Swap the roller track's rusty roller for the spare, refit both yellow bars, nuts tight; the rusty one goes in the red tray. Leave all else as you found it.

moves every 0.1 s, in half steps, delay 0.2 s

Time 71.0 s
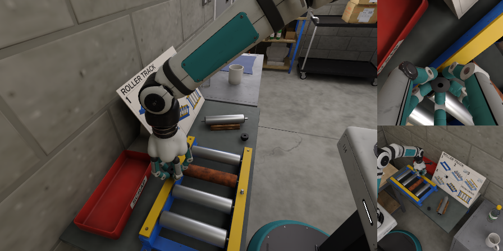C539 R482612335500600500592500460024t500480646i519493646m512516646r489515646l482494647e567494325

Rt500508496i487506493m493488493r509487492l515506492
Rt500504498i493503497m496494497r505493496l508503496
R501496502500504500500t500500499i499500500m499500500r501500500l501500500
R501496502500506500500i501500500m500501500r500501500l499500500
R503498503500506500500t500499500
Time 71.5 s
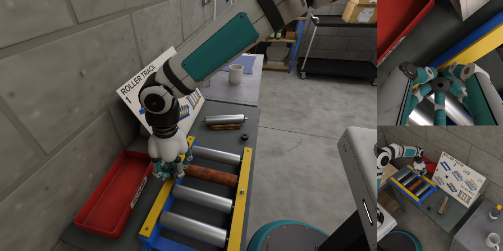C539 R482612335500600500593500464024t500479646i520493647m512517646r488515647l481493647e567493325

R504498501500528500500i501500499m500500499r500500499l500500499
R502498501500564500500t500499500m501501499r499500499l500500499
R502498501499590502500t500497499i502500499r498501499l498499499
R502498501499602502500t500497500i502500500m501502500
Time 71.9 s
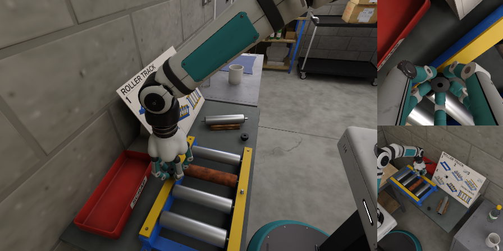C539 R482612336500600500586500449028t500478646i522492647m513518646r488518647l479493647e567494325

R504498501500606500500t500499500m501501500r499501500
R504498501498606499500r499503500l498499500
R501498502500606500500i501500500
R501498502500606500500t500500501m501501500
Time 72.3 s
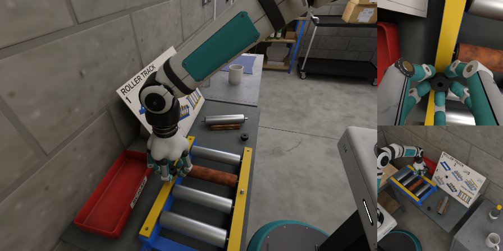C539 R482612335500600500527500404032t500475646i523492646m514520646r486518646l477492646e567493325

R502498501500604500500t500499501m501501501
R504498501500604500500
R504498501500606500500
R502498501500606500500
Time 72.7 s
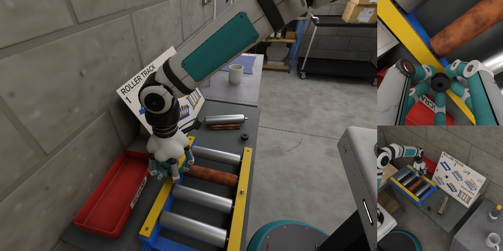C539 R482612336500600500460500408034t500475646i524492646m515520646r485521646l476492646e567494325

R502498501500606500500
R502498501500606500500
R503498503499606502500
R503498503499606502500
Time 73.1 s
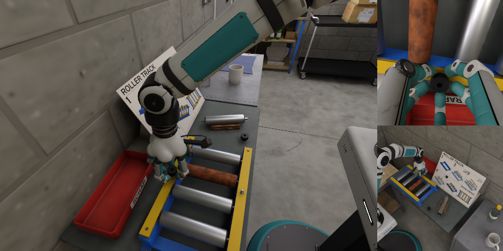C539 R482612335500600501407501464035t500475647i524492646m515521647r485521646l476492646e567494325

R504498501500606500500
R502498501498606499500
R502498501500606500500
R501498502500606500500
